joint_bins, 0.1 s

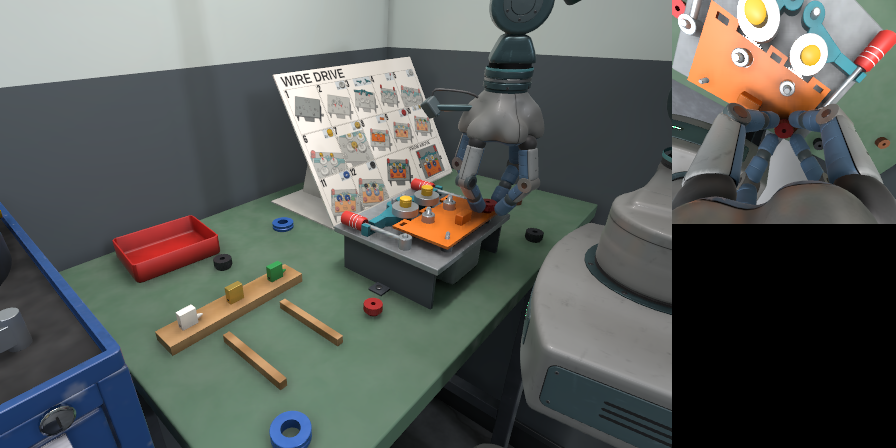R joints 99 -118 -4 134 0 50 129, 281 -77 110, 0 0 -100, -34 -94 0, 28, tips 0 -22 155, 22 0 157, 0 25 157, -24 0 158. Torso joints 572. Base. Camera 133 524 364, 52 -72 -45, -82 -58 -1

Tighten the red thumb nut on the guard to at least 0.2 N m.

121 133 125 131 128 129 91 46 128 128 128 130 128 128 128 128 128 127 128 128 128 128 128 128
